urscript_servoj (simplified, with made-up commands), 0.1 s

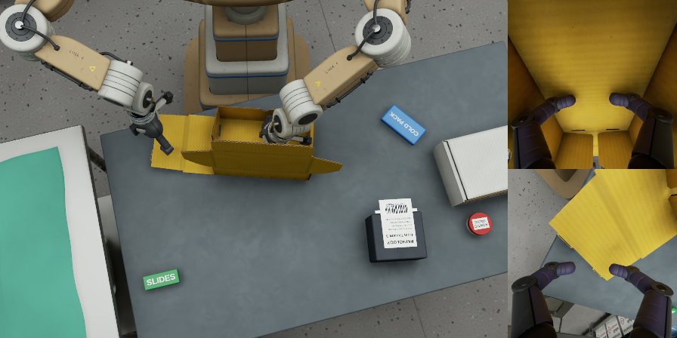R joints 85 34 -98 103 -76 -15 113, 404 -237 33, 14 2 -99, 71 70 12, 46, tips 0 -32 130, 0 31 130. L joints 89 2 -118 71 -49 13 -22, 419 32 4, -3 -26 -97, 99 -10 0, 46, tips 0 32 130, 0 -31 130. Torso joints 515. Base. Camera 789 1 1280, -24 1 -97, 3 100 0
right: servoj([1.4770, 0.6007, -1.7081, 1.7954, -1.3186, -0.2637, 1.9689])
right: rq_move(161)
right: set_thumb([0.000, -0.032, 0.130])
right: set_index([0.000, 0.031, 0.130])
left: servoj([1.5573, 0.0263, -2.0525, 1.2364, -0.8547, 0.2268, -0.3850])
left: rq_move(161)
left: set_thumb([0.000, 0.032, 0.130])
left: set_index([0.000, -0.031, 0.130])
set_torso([0.515])
set_base([0.000, 0.000, 0.0000])

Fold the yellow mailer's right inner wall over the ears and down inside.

right: servoj([1.4905, 0.5958, -1.7303, 1.7970, -1.3030, -0.2561, 1.9758])
right: rq_move(160)
right: set_index([0.000, 0.031, 0.131])
left: servoj([1.5353, 0.0188, -2.0611, 1.2143, -0.8427, 0.2197, -0.3898])
set_base([0.000, 0.000, -0.0004])
